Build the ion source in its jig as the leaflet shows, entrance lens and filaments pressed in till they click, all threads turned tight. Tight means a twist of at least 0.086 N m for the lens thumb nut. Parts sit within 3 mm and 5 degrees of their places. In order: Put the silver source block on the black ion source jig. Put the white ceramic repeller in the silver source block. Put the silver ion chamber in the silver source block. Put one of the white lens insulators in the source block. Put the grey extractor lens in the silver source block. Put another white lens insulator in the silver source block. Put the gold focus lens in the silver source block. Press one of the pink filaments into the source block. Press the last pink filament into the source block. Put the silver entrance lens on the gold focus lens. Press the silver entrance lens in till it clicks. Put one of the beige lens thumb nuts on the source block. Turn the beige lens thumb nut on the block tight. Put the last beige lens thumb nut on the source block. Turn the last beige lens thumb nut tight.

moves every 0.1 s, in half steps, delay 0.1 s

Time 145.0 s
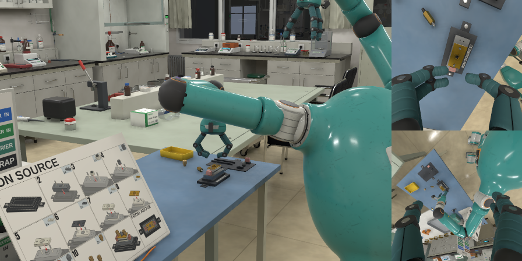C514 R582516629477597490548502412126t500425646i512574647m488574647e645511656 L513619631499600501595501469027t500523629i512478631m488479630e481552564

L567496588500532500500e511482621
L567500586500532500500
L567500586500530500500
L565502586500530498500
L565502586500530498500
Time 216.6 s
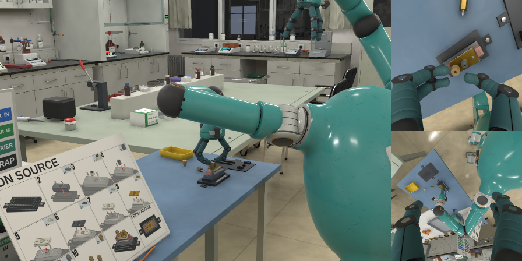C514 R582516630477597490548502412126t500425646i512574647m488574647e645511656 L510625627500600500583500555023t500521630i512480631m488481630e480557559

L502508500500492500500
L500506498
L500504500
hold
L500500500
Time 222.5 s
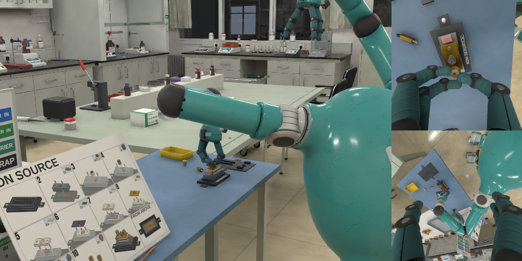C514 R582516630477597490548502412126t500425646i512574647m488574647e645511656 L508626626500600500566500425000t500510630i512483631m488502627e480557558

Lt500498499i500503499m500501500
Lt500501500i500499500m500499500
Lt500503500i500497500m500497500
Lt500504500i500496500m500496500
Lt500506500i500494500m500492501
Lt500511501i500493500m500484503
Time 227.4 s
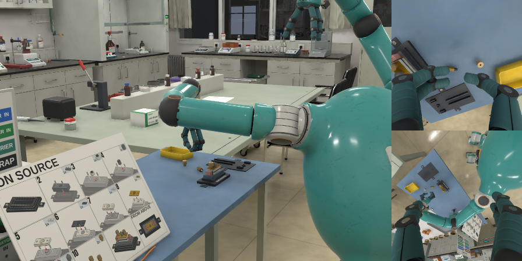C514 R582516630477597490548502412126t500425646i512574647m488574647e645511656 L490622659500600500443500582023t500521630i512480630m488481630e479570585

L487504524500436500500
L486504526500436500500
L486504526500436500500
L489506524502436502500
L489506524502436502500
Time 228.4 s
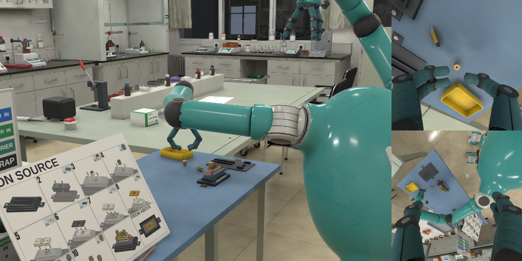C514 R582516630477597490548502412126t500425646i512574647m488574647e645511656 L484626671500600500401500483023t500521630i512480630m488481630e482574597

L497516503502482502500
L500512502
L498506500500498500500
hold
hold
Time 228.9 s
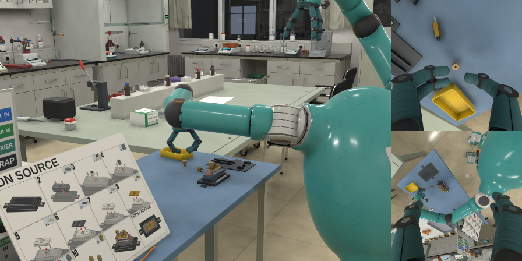C514 R582516630477597490548502412126t500425646i512574647m488574647e645511656 L484629672500600500403500475023t500521630i512480630m488481630e482574597

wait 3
L502518500t500499499i500501500
L502534500
L502540500t500499500
L500534500
L500526498
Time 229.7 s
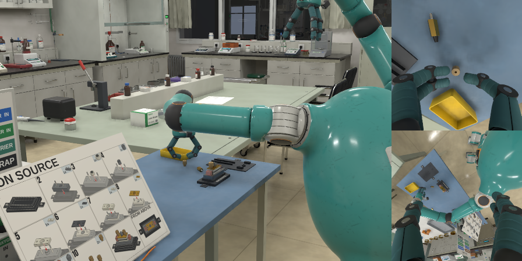C514 R582516630477597490548502412126t500425646i512574647m488574647e645511656 L484636672500600500403500475022t500520629i512481630m488481630e482577597

L500516500
L500508500
L500504500
hold
hold
hold
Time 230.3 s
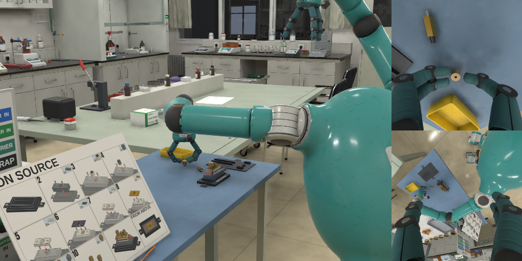C514 R582516630477597490548502412126t500425646i512574647m488574647e645511656 L484638672500600500403500475022t500520630i512481630m488481630e482578597

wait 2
Lt500495500i500505500m500504500
hold
Li500505500m500504500
Lt500497500i500505500m500505500
Lt500497500i500505500
Lt500497500i500505500m500504500
Lt500497500i500505500m500505500
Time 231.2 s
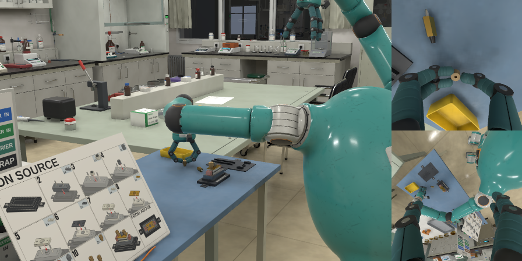C514 R582516630477597490548502412126t500425646i512574647m488574647e645511656 L484638672500600500403500475009t500514630i512489630m488487630e482578597

Lt500502500i500505500m500499500
Li500505500m500499500
Lt500499498i500501499m500501499
Lt500495498i500501499m500504499
Lt500496499i500500499m500503499
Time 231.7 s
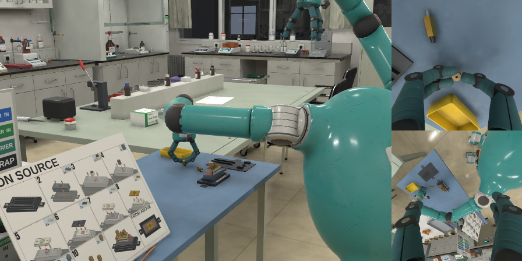C514 R582516630477597490548502412126t500425646i512574647m488574647e645511656 L484638672500600500403500475007t500515629i512493631m488488631e482578597

hold
Lt500498499i500501499m500503499
hold
hold
L505488495500502500500m500504498
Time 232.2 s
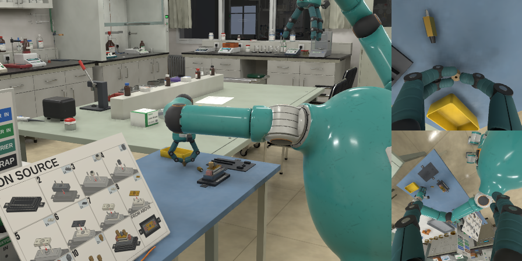C514 R582516630477597490548502412126t500425646i512574647m488574647e645511656 L484638672500600500403500475006t500513629i512493630m488488631e482578597

L511474488500506500500
L522466474500510500500
L536464457500512500500
L547462443500516500500
L555460434500518500500t500497499
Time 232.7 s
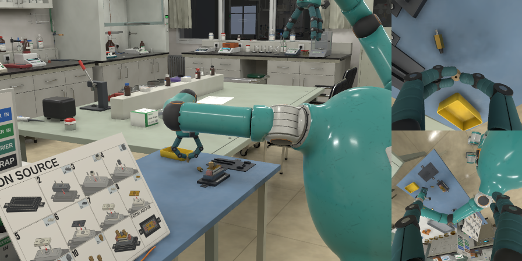C514 R582516630477597490548502412126t500425646i512574647m488574647e645511656 L490631665499600500402499482006t500513629i512493630m488488631e480573589

L558458433498518498500m500505498
L558458433498518498500t500496498i500502499m500505497
L558458433498520498500
L558460431498520500500m500506497
L553466436498518500500
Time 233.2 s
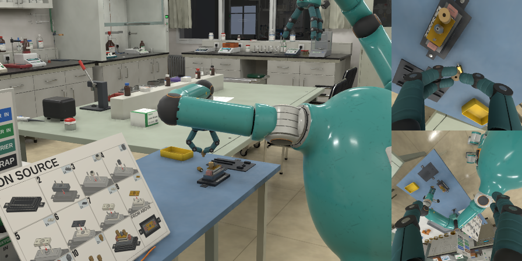C514 R582516630477597490548502412126t500425646i512574647m488574647e645511656 L505620647499600500400499500005t500513629i512493630m488488631e478565575

L547478445500514498500
L530506466500510498500
L511528486
L500534498
L500526502
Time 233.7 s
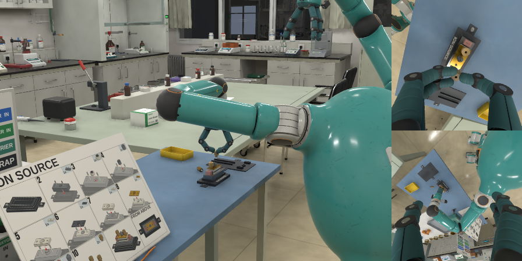C514 R582516630477597490548502412126t500425646i512574647m488574647e645511656 L513620636499600500400499509005t500513629i512493630m488488631e478563570

L500514500
L500504500
hold
hold
Li500501500m500506496
hold
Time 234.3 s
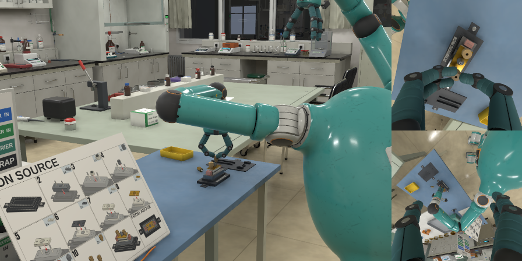C514 R582516630477597490548502412126t500425646i512574647m488574647e645511656 L513623637500600500400500509005t500513629i512493630m488488631e478563570

hold
L502500498
hold
L502502498
hold
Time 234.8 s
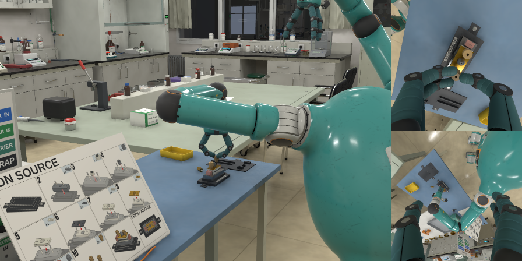C514 R582516630477597490548502412126t500425646i512574647m488574647e645511656 L513623637500600500400500509005t500513629i512493630m488488631e478563570

hold
hold
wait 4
L500504500
L500506500
L500506500
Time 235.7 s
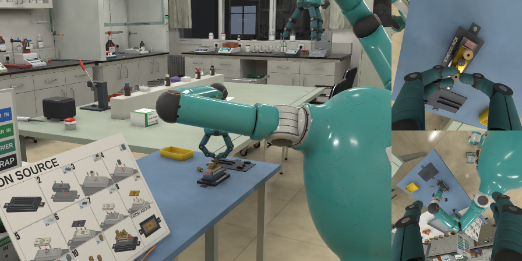C514 R582516630477597490548502412126t500425646i512574647m488574647e645511656 L513624636500600500400500509005t500513629i512493630m488488631e478563570

L500504500
L500504500
L500504500
L500506500
L500506500i500500501
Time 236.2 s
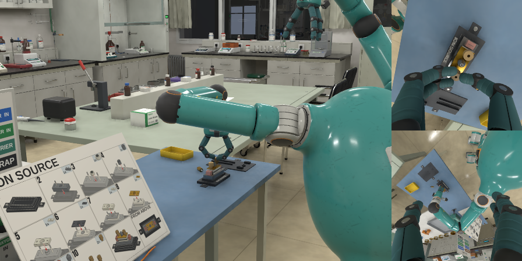C514 R582516630477597490548502412126t500425646i512574647m488574647e645511656 L513625636500600500400500509005t500513629i512493630m488488631e478564570

L500506500
hold
L502500500
hold
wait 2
L500500500
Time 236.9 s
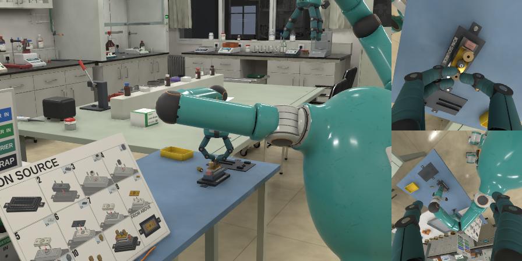C514 R582516630477597490548502412126t500425646i512574647m488574647e645511656 L513625636500600500400500509007t500514629i512493631m488488631e478564570

hold
Lt500498499m500503498
Lt500501500m500501500
Lt500502500i500498500m500498500
Lt500503500i500497500m500497500
Lt500504500i500495500m500495500
Lt500505500i500491500
Lt500502500
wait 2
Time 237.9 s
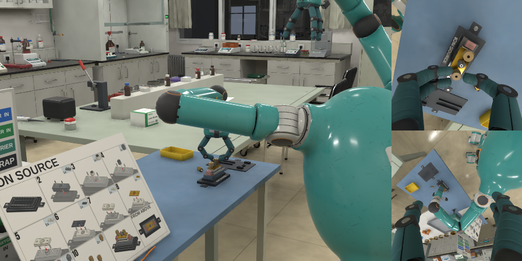C514 R582516630477597490548502412126t500425646i512574647m488574647e645511656 L513625636500600500400500509018t500518629i512484631m488483631e478564570

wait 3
L500498500
hold
L502498502
L501500506
L500502510498500500500
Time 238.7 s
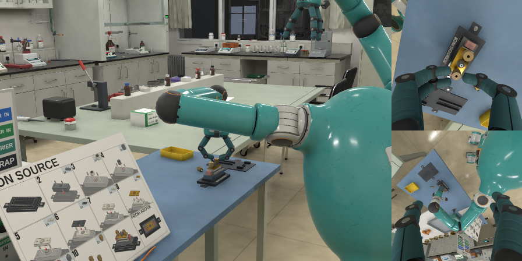C514 R582516630477597490548502412126t500425646i512574647m488574647e645511656 L514625637500600500400500509018t500518629i512483631m488483631e478564571

L500502508
hold
hold
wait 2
Lt500494500i500505500m500505500
L500502500
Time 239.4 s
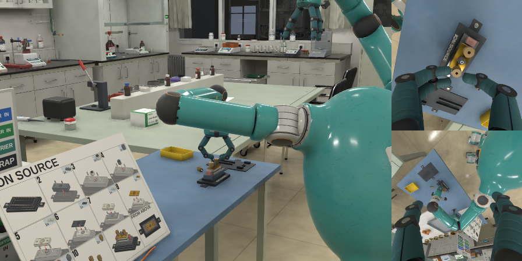C514 R582516630477597490548502412126t500425646i512574647m488574647e645511656 L514625638500600500400500509018t500518629i512483631m488483631e478565572

Li500505500m500505500
Lt500500499i500501499m500501499
L502502500500518498500t500496497i500504497m500503497
L502502500500560498500t500492494i500508495m500506496
L504500501500594500500t500489493i500510495m500508495
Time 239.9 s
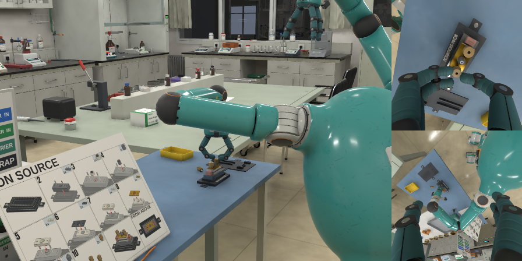C514 R582516630477597490548502412126t500425646i512574647m488574647e645511656 L514625638501600500402501520009t500514629i512486630m488489629e478565572

L504500499500608500500m500506497
L505500497500610500500t500489494i500511495m500504499
L505500497500612500500t500490495
L503500497500612500500t500491495i500511495m500500501
L503500495500610500500t500493496i500510496e501492496
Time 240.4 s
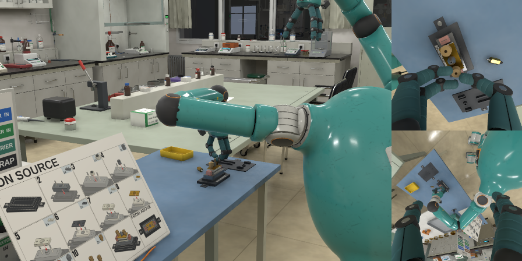C514 R582516630477597490548502412126t500425646i512574647m488574647e645511656 L515625638500600499463501593004t500512629i512485631m488496626e478567573

L501502494500610500500t500494496i500509496m500498502
L499502494500612498500t500495497i500508497m500497502
L499502496500612498500t500496498i500507497m500497502
L497502495500610500500t500497498m500497501
L497502497500610500500m500498501
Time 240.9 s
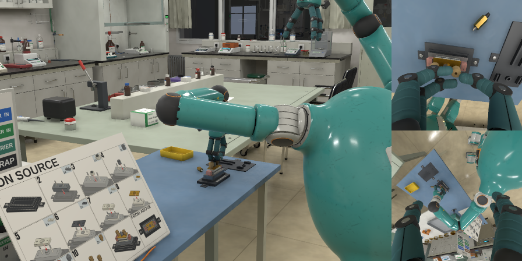C514 R582516630477597490548502412126t500425646i512574647m488574647e645511656 L515625636500600500552500585005t500512629i512485631m488494628e478566572

L495502497500610500500i500506497
L494500499500612500500i500507497
L494500499500612500500t500496498
L494500501500610498500i500507497m500501500e501492494
L493500503500610498500i500508497
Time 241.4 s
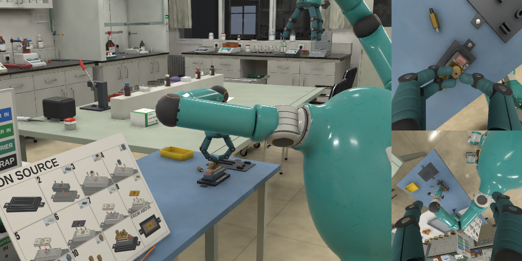C514 R582516630477597490548502412126t500425646i512574647m488574647e645511656 L514625635500600500600500490006t500513629i512486631m488492629e478566570

L495500503500612500500
L495502503500612500500t500495497i500507497
L497502503500610500500
L497502503500610500500
L497502505500612500500i500506497
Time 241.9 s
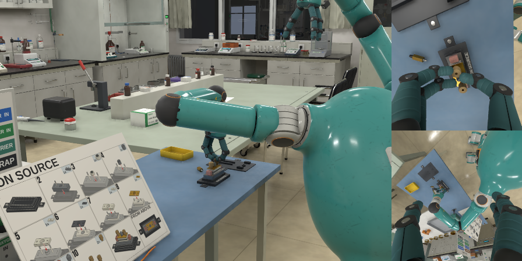C514 R582516630477597490548502412126t500425646i512574647m488574647e645511656 L513625636500600500544500410006t500513630i512486631m488493629e478566570

L499502506500612500500t500496498
L499502506500594500500m500499500e501500506
L499502504500552500500
L500502502500516500500
hold
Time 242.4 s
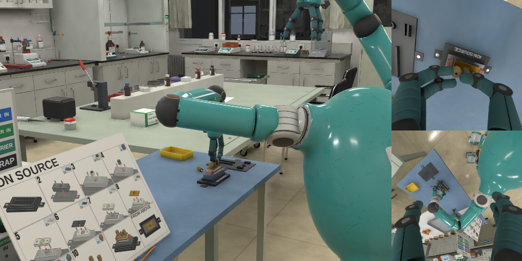C514 R582516630477597490548502412126t500425646i512574647m488574647e645511656 L512625637500600500471500404006t500513630i512487631m488492629e478566570

hold
L500500502t500497498i500504498
L500498502t500499500i500501500
L500496500500482500500t500501500i500499500m500499500
L500496498500440500500t500503500i500497500m500497500
L501498496500406500500t500504500i500495500m500496500
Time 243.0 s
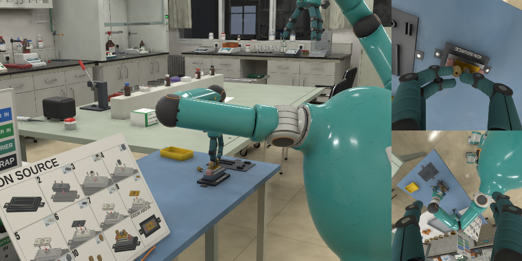C514 R582516630477597490548502412126t500425646i512574647m488574647e645511656 L512625637500600500490500401008t500514630i512486631m488491629e478566570

L501500494500392500500t500504500m500493501
L503500495500390500500i500498499m500494501
L503500497500390500500i500500499m500495501
L505500497500390500500
L505500497500390500500e502492500
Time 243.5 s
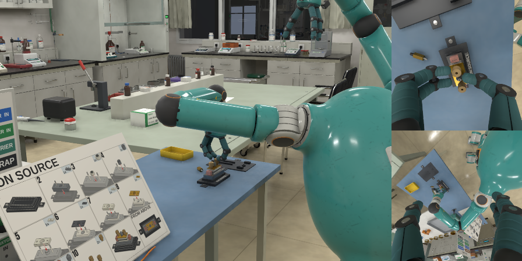C514 R582516630477597490548502412126t500425646i512574647m488574647e645511656 L513625636500600500578500438017t500518630i512483631m488484630e478566570

L504500499500390500500
L504500501500390500500
L504500501500390500500
L504500501500390500500
L504500501500388500500
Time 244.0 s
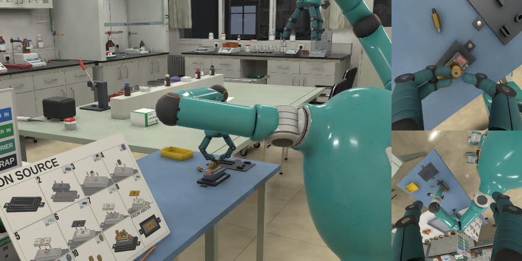C514 R582516630477597490548502412126t500425646i512574647m488574647e645511656 L514625636500600500594500534018t500518630i512483631m488484630e478566570

L503500503500388500500
L503500505500390500500e502494509
L503500505500390500500
L501500504500390500500
L501502504500390500500
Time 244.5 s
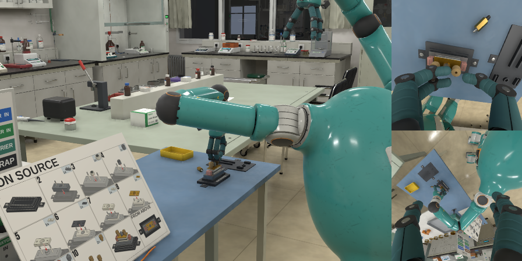C514 R582516630477597490548502412126t500425646i512574647m488574647e645511656 L515625637500600500520500598018t500518630i512483631m488484630e478565572

L499500506500390500500
L497500505500390500500
L497500503500390500500
L497500503500390500500
L497500503500388500500
